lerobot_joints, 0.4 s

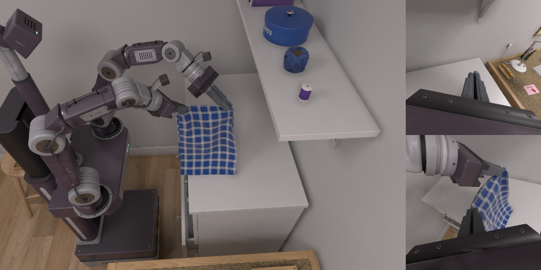R joints -14 -9 85 19 62 -26, 427 -17 1145, 57 44 -70, 62 -79 0, 3. L joints -14 18 59 20 53 -24, 583 -15 1144, 68 -44 -59, -55 -84 0, 3. Torso joints 479. Camera 454 -729 1842, 4 64 -76, 100 -6 0
{"right_j1.pos": -14.4, "right_j2.pos": -8.7, "right_j3.pos": 84.6, "right_j4.pos": 19.0, "right_j5.pos": 62.1, "right_j6.pos": -26.1, "right_grip.pos": 3, "left_j1.pos": -13.9, "left_j2.pos": 17.9, "left_j3.pos": 58.7, "left_j4.pos": 19.7, "left_j5.pos": 52.7, "left_j6.pos": -23.7, "left_grip.pos": 3, "t1.pos": 478.8}

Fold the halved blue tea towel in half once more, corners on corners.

{"right_j1.pos": -31.4, "right_j2.pos": -3.3, "right_j3.pos": 85.3, "right_j4.pos": 6.5, "right_j5.pos": 53.6, "right_j6.pos": -8.8, "right_grip.pos": 0, "left_j1.pos": -1.6, "left_j2.pos": 14.7, "left_j3.pos": 68.7, "left_j4.pos": 31.1, "left_j5.pos": 53.4, "left_j6.pos": -40.5, "left_grip.pos": 5, "t1.pos": 478.8}
